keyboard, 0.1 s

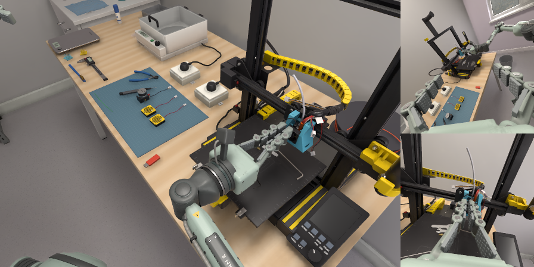R 154 386 350, 79 0 61, 61 0 -79, 5. L -403 214 446, 93 25 -26, -32 25 -91, 116. Camera 599, -3 74 67, 100 4 0

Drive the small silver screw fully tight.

R> x5
